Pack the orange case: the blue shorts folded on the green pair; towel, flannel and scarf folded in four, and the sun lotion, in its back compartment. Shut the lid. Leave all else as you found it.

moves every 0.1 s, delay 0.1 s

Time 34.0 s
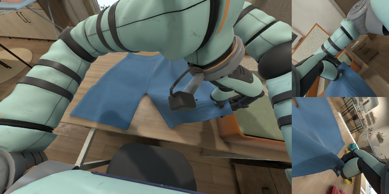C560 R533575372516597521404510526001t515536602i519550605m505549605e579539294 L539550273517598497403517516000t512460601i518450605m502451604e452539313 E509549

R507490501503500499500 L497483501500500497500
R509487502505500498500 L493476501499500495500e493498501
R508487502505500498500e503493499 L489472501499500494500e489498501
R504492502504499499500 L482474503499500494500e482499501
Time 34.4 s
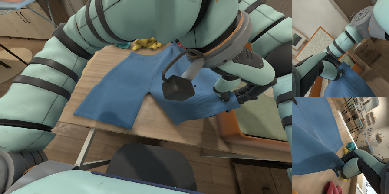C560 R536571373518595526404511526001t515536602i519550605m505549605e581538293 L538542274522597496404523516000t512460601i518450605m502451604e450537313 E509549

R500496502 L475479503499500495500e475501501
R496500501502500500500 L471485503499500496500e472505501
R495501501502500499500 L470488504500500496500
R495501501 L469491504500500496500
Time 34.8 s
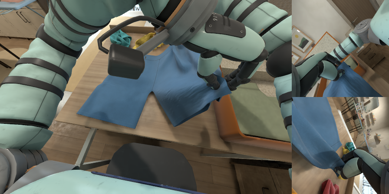C560 R536571375518594530404510526001t515536602i519550605m505549605e581537293 L526534276531595495406531515000t512460601i518450605m502451604e437537314 E509549

R494501500502500500500 L469494504499500496500
R492501500503500500500 L468497503499500497500
R490502500503500499500 L468498503499500497500
R486503501503500499500 L468499502499500497500e469520492
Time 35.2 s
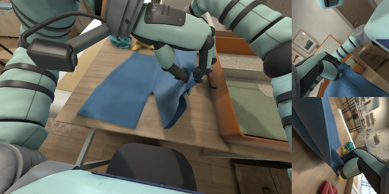C560 R532572376519593533404510526001t515536602i519550605m505549605e580538293 L512533278537593495408537514000t512460601i518450605m502451604e421542312 E509549

R483503502503499499500 L468500502499501498500
R481504502503499499500 L468501502500501498500
R480504502503500499500 L470501502500500497500
R484502501503500499500 L476501500499500498500
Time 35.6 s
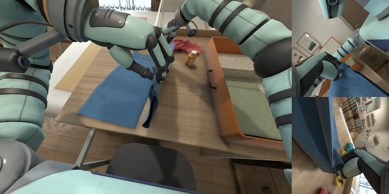C560 R525574377520591536404511526001t515536602i519550605m505549605e576539295 L500533280540591494410541515000t512460601i518450605m502451604e411548308 E509549

R489501500 L484501499
R495500499 L493500499500500500500m502512494
R500499499501500500500
hold
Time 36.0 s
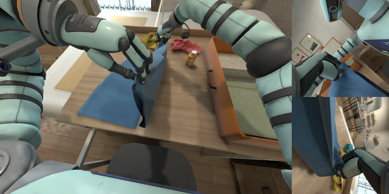C560 R521575378520590538404511526001t515536602i519550605m505549605e573539296 L494534280542591494411542514000t512460601i518450605m502451604e403552304 E509549

hold
hold
hold
hold
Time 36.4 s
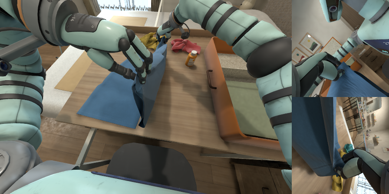C560 R521575378520590538404511526001t515536602i519550605m505549605e573539295 L494534280542591493410542514000t512460601i518450605m502451604e403552304 E509549

hold
hold
hold
hold
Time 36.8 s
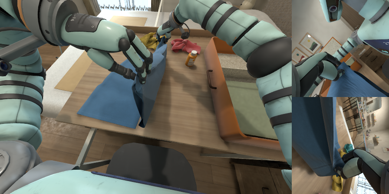C560 R521575378520590538404511526001t515536602i519550605m505549605e573539295 L494534280542591493410542514000t512460601i518450605m502451604e403552304 E509549

hold
hold
hold
hold
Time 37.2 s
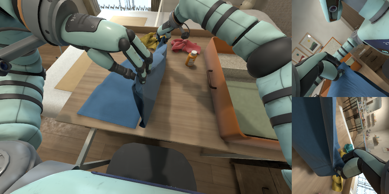C560 R521575378520590538404511526001t515536602i519550605m505549605e573539295 L494534280542591493410542514000t512460601i518450605m502451604e403552304 E509549

R498500499 L492498499
R496502500 L482499500501500500500e486510490
R492503501 L473501501502499500500e479514484
R490505501 L467505502e474517478
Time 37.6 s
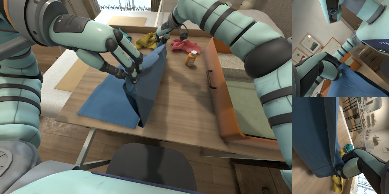C560 R519576379520590538404511526001t515536602i519550605m505549605e570540296 L486535281542591495410542514000t512460601i518450605m502451604e397556299 E509549

R489506501502500500500 L467511503501499500500e474523475
R489506502503500500500 L470517504502499501500e479528474
R490506502503500499500 L473521504
R491506501503499499500 L475524504501500501500
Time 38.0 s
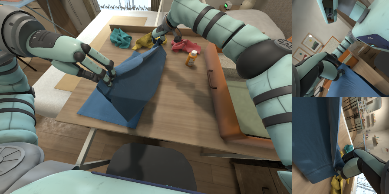C560 R515579380521589540404510526001t515536602i519550605m505549605e568541296 L475541283542591497410542514000t512460601i518450605m502451604e390564291 E509549

R491507501 L476525504
R491506501503500500500 L475524504501499501500i498527486
R490506501503500499500 L474523505502499501500
R491506501503500499500 L474523505e495526470
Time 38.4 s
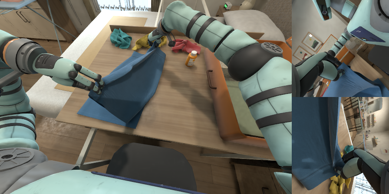C560 R509583382522587544404511526001t515536602i519550605m505549605e563543297 L462554286542591499410542513000t512460601i518451605m502451604e383580273 E509549

R491505501503500500500 L475523505501499501500t506470480m502513494e498525471
R492506501503500500500 L476523505502499501500
R492506500503499499500 L476524505
R492506500 L476524505i498527485
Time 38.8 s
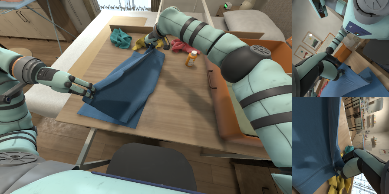C560 R505586383522585548404510526001t515536602i519550605m505549605e559545297 L450565289542591501410542513000t512460602i518451605m502451605e382590259 E509549

R492506500502500500500 L476524504501499501500
R491506500503500501500 L476525504
R492506500503500501500 L477525504t507470479e504512478
R492506500503500500500 L477525505501500501500e504511481
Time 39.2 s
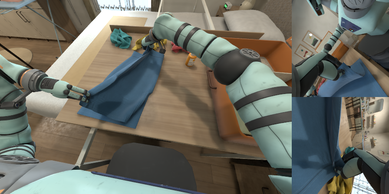C560 R501590384522584551404509526001t515536602i519550605m505549605e555547297 L440577292542591502410542513000t512460602i518450605m502451605e383596248 E509549

R492507501503500500500 L477525505e503508482
R491507501503500500500 L476525504501499501500e502506484
R491507501503500500500 L476525504e500502484
R491507501502499501500 L478524504e495497485
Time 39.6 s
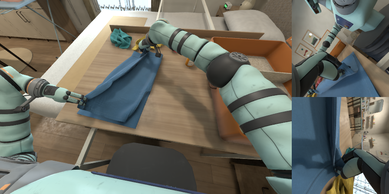C560 R496593385522582554404508526001t515536602i519550605m505549605e551550297 L429589294543590504410542513000t512460602i518450605m502450605e384599239 E509549

R494505501502500501500 L482518503501500501500e495496490
R496504500m499487494 L488512501
R500501499501500500500 L494504500
hold
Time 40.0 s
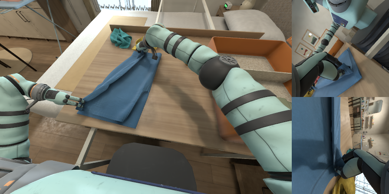C560 R494596386521581555404507526000t516537602i519550605m504547605e547551296 L423595296542590504410541513000t511460601i518451605m502450605e383598236 E509549

hold
Rt503531479
hold
R502498499 L501498499
L502497498
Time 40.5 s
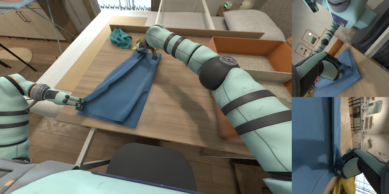C560 R493596386521581555404507526000t516537602i519550605m503547604e547551296 L423595296542591504410541513000t511460601i518451605m502450605e383598236 E509549

L507490497500499501500
L514482495500499502500
L523474493500500503500
L529468492500500503500
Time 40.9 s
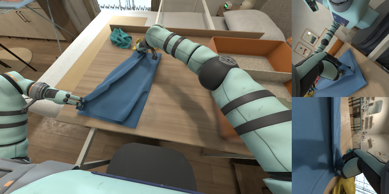C560 R494596386521581555404507526000t516536602i519550605m503547605e547551296 L429589294539592505409538513000t511460601i518451605m502450605e382596238 E509549

L531467492499499503500e497492522
L532467491499499502500e497491526
L533467491500500502500e496488529
L533468491500500501500
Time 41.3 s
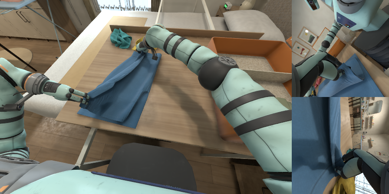C560 R494596386521581555404507526000t516536602i518550605m503547605e547551296 L441576291535594504407534512000t511460601i518451605m502451605e380592249 E509549

L533468491499500500500
L533468491m502513493
L533469491499500499500e503479539
L534469491e505477540
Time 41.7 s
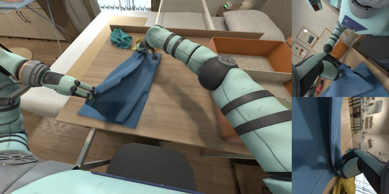C560 R494596386521581555404507526000t515536602i518550605m503547605e547551296 L453565289534594503406533512000t511460601i518451605m501451605e378585259 E509549

L534469491499500499500e507472540
L535471490499501499500i498528485e510469539
L536472489499501499500e514469539
L537473489498500499500t507469479e518469538
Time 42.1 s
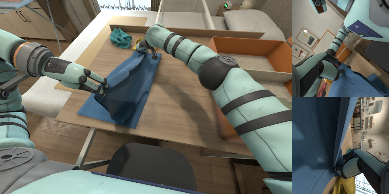C560 R494596386521581555404507526000t516536602i518550605m503547605e547551296 L470552285534594501406533512000t511460602i518451606m501451605e383568281 E509549

L538475489498500498500m503513493
L538477489498501497500
L537480488497501497500m504514493
L533485488497501497500t510469479
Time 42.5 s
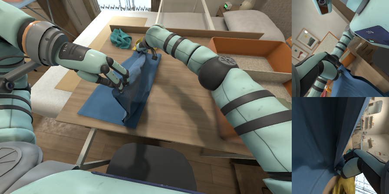C560 R493596386521581555404507526000t516537602i519550605m503547605e547551296 L485544282535594497407535511000t508459601i518456604m502450606e393556296 E509549

Rm501487493 L519497490498501498500m503515492
L505507492m499517491
Ri497473486 L499506494e500513498
Rt503532479 Le502509501
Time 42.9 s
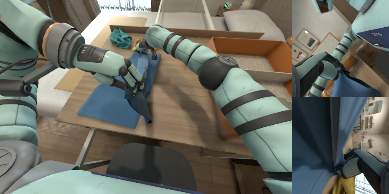C560 R493596386521581555404507526000t516537602i519550605m501545604e547551296 L490545280536593495408537511000t506459601i518459603m509449607e396556298 E509549

Lt514471480i498517489
Lt515474482i499510493m495516491
L502497496i499508495
hold
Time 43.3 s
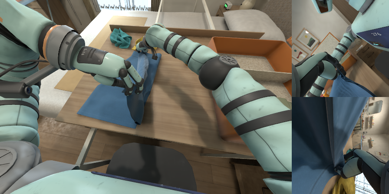C560 R493595386521581555404507526000t516537602i519550605m501545604e547551296 L490545280537593495408537511000t501454598i516470597m508450606e397557298 E509549

hold
hold
hold
hold
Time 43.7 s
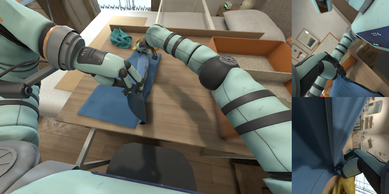C560 R493595386521581555404507526000t516537602i519550605m501545604e547551296 L490545280537593495408537511000t500454598i516471597m508450606e397558298 E509549

hold
hold
hold
hold
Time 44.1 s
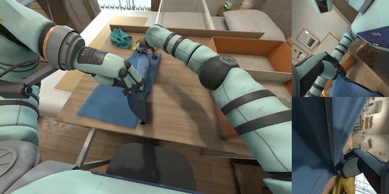C560 R493595386521581555404507526000t516537602i519550605m501545604e547551296 L490545280537593495408537511000t500454598i516471597m508450606e397558298 E509549

hold
hold
hold
hold
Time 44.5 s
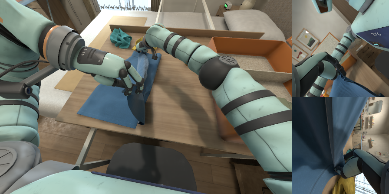C560 R493595386521581555404507526000t516537602i519550605m501545604e547551296 L490545280537593495408537511000t500454598i516471597m508450606e397558298 E509549

hold
hold
hold
hold
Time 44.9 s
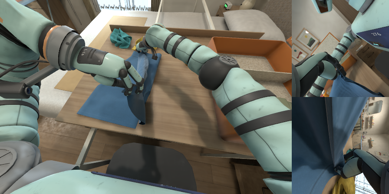C560 R493595386521581555404507526000t516537602i519550605m501545604e547551296 L490545280537593495408537511000t500454598i516471597m508450606e397558298 E509549

hold
hold
hold
hold
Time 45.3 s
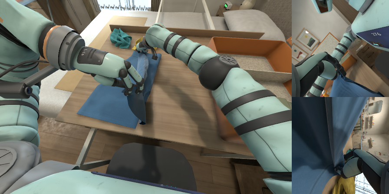C560 R493595386521581555404507526000t516537602i519550605m501545604e547551296 L490545280537593495408537511000t500454598i516471597m508450606e397558298 E509549

hold
hold
L493501500501500498500e497517494
L484504504501500496500e496536487
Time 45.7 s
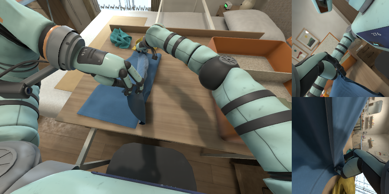C560 R493595386521581555404507526000t516537602i519550605m501545604e547551296 L488546280538593496408538511000t500454598i516471597m508450606e396560297 E509549

L479507506501500494500m496517491e470518469
Ri497472485 L478510505501501494500e438475444
L477511503501500495500e432439425
L476514505502498496500e454456432
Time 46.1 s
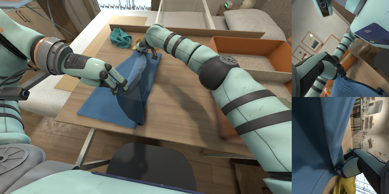C560 R494596386521581555404507526000t516537602i519550605m501545604e547551296 L480550283545589496411545512000t501453598i516471597m509450606e382560283 E509549

Rt503533478 L473519506503498498500m495516492
L471523507502498500500
L470525508502498501500
L470526506502499501500t517476484
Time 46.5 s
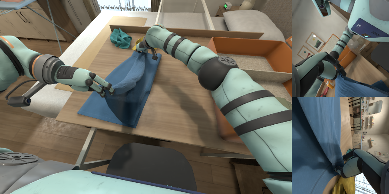C560 R494596386521581555404507526000t516537602i518550606m501545604e547551296 L468559287548588500413548510000t500453597i516472596m507450606e369556260 E509549

Rm503489494 L470526503502499501500i500504497m497517491
L471526502502499502500
L472527503501499503500
L473528503501500503500
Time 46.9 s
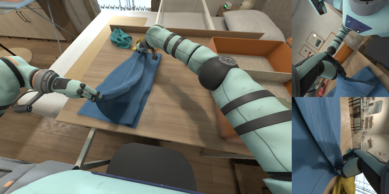C560 R494596386521581555404507526000t516537602i518550606m501544604e547551296 L455571289547588503412547509000t500453597i516472596m508450606e368570246 E509549

L473528503501500503500
L474528503501500503500
L474529503501500503500
L475529503501499503500
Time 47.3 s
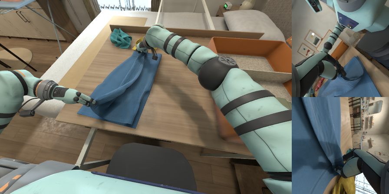C560 R494596386521581555404507526000t516537602i518550606m501544604e547551296 L442584291545589504411544510000t500453597i516472596m508450606e370577235 E509549

L477529502502499503500
L482523502
L488516501500500502500
L494508500500500502500
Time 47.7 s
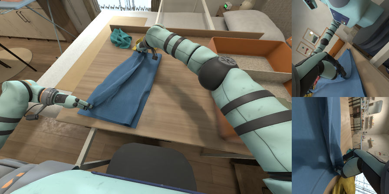C560 R494596386521581555404507526000t516537602i518550606m501544604e547551296 L433597292542590506410542510000t500452597i516472596m508450606e372582227 E509549

hold
hold
hold
hold
hold
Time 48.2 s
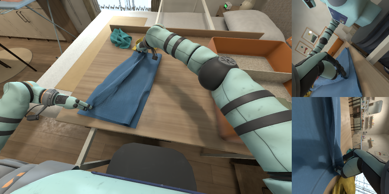C560 R494596386521581555404507526000t516537602i518550606m501544604e547551296 L432598292541591506409541510000t500452597i516472596m508450606e372582227 E509549

L502497499
hold
hold
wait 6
R500499498 L495499501
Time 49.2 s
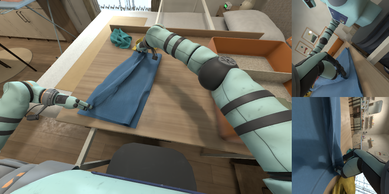C560 R494596386521581555404507526000t516537602i518550606m501544604e547551296 L432598292541591506409541510000t500452597i516472596m508450606e372581227 E509549

R498500498t503533479 L491500502t517477485
R498500498501500502500t501525486i498477489m503492496 L493500500500500501500t515485492i500499501m496514493
R498499498501501503500t498507497i499489496m502499499 L497500499500500503500t513502503i501489506m496508497
R499499498501501504500t497492501i499500499m501506500 L500499499500500503500t512518507i501478509m497500499
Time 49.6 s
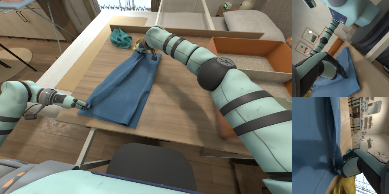C560 R493596386520581556404505526000t516537603i518551606m502545605e547552296 L429598293540591506409540510000t499453597i516471597m506449606e372581227 E509549

R500498498501501504500t497492502i500499500m501504501 L500498499500500503500t514518507i501482507m498503498
R501498497501501504500t496487502i500505500m502509501 L500498499500500503500t515522505i501479504m498499497
R501498497502501504500t497491501i500503500m501504500 L501498499500500503500t511513502i500489501m498501498
R501498497502501505500t498489500i500507500m501507500 L501498499500501503500t503509500i500492500m499495499
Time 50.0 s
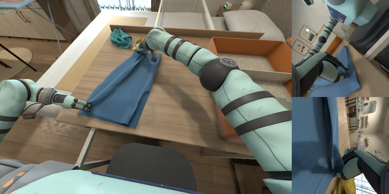C560 R492597386516581556404499528014t513526605i518553606m503553606e549553296 L429598293536593506407536509014t514474605i518447606m503449605e371579228 E509549

R500498497501501505500t500499500i500501500m500501500 L501498499500501504500t498501500i500499500m500497501
R498499497501501505500t501497500i500505500m500505500 L500498499500500505500t496503500i500497500m501492501
R495499497502501505500e501501500 L497498500500500506500
R488499497502502506500 L491498502500501508500
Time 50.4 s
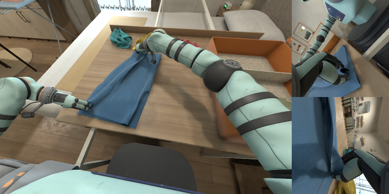C560 R491597386511581558405491530024t512520605i518558606m504557605e552554297 L428598293530595505405529510024t514479605i518442606m503443605e370577229 E509549

R482500497502502507500 L486499503500501510500
R479501497503502506500 L483499503500501510500
R479500497502502505500 L482499503500501509500
R479499497502502504500 L481498504500501507500
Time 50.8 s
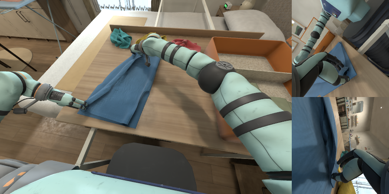C560 R483597386505580560407482532028t513519605i518560606m504560605e548555296 L421598295517598505402516512028t513481605i518440606m504440605e367571231 E509549

R480499497502502503500 L481498504500501505500
R481499497501502503500 L480498504500500504500
R483497495501502503500t500498500i500502500m500502500 L480497505500499504500t500502500i500498500m500499500
R490492491m500503500 L485492507499497503500t500503500m500498500
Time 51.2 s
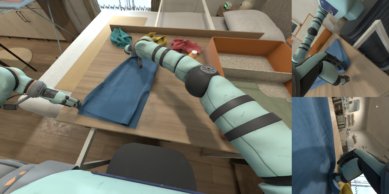C560 R473598385503579561409477535028t512519605i518560606m504560605e538556294 L412598297510599504401509512028t513481605i518440606m504440605e366566232 E509549

R498486488m500502500 L491486508498494502500t500502500i500499500m500499500
R503482486t500497500i500503500m500503500e521487507 L495481508498494501500t500503500i500497500m500497500
R504480486t500498500i500502500m500501500 L497478507498495500500t500502500i500498500m500498500
R504478487t500497500i500503500m500503500 L499478506498496500500t500503500i500497500m500497500
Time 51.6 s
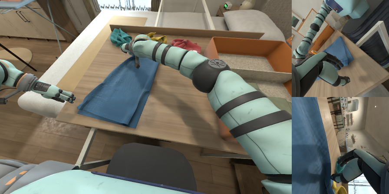C560 R472592381503578562410476535034t512516605i518563606m504563605e543552295 L408592301507600502400507504033t513484605i518437606m504438605e365561234 E509549

R503479488i500501500m500501500 L499479506499496500500
R503483491i500502500m500502500 L500483505499497500500t500502500i500498500m500498500
R504488493 L501487503499498500500
hold
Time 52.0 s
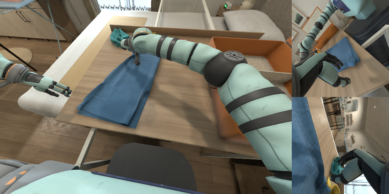C560 R473584377503578562410476535038t512514605i518565606m504565605e551547297 L407584304507600500400507499039t513486605i518435606m504435605e364554238 E509549

R501497498 L501497499
hold
R501498498
hold
R502498498t501498500m500501500 L502498499t500501500
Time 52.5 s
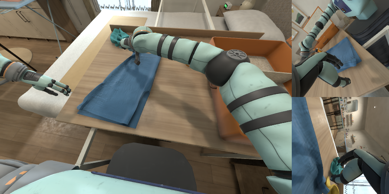C560 R473584377503579562409476535039t512514605i518566606m504566605e551547297 L407584304507600500400507499039t513486605i518435606m504435605e364554238 E509549

R503496495498503501500 L503496504
R505493491496506501500t500498500i500502500m500502500 L504495509500501500500t500502500i500499500m500499500
R508490488494509502500 L507494514500503500500t500501500
R510488486493512502500t500498500i500502500 L509492517501504500500t500502500i500498500m500498500
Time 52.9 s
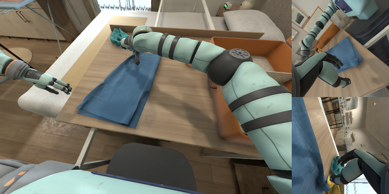C560 R474583375505580559411476540041t513512605i518566606m504567605e552546297 L408583307507600500400507499040t513487605i518435606m504434605e364553240 E509549

R511489485492513502500t500498500i500502500m500501500 L509492518501504500500
R510490485492513502500t500498500m500502500 L510492517500503500500i500498500m500498500
R510490485492513502500t500498500i500502500m500502500 L510493517500503500500
R510491485492513502500t500498500m500502500 L510494516501503499500t500502500i500498500m500498500e505493521
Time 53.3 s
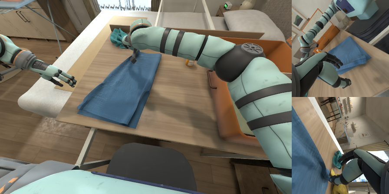C560 R479579368513588546423480561046t513510605i518569606m503569605e556542297 L412580316507600499400507506044t513489605i518432606m503432605e366543253 E509549

R510493485492513502500t500497500i500502500m500502500 L510495515501503499500e505501521
R509494485492513503500i500502500m500502500 L511496514501503499500t500502500i500498500m500498500e507507522
R509496485493513503500t500497500i500503500m500502500e501491500 L511496514501503500500m500499500
R510497486493513503500t500497500i500503500m500503500 L512497514500503500500t500502500m500499500
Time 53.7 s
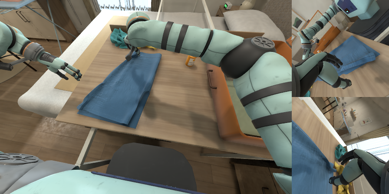C560 R483576362517593532438485577051t512508605i518571606m503571605e558538297 L417579323509600499401509511048t512491605i518430606m503430605e369544261 E509549

R511497485495513504500 L513498513500503500500i500499500m500499500
R510499484496514504500t500497500i500502500m500503500 L514499513501503500500i500498500m500498500
R511499485497514504500t500498500 L515499513501503500500
R511501485497514504500t500498500i500502500m500502500 L515499512500503499500t500502500
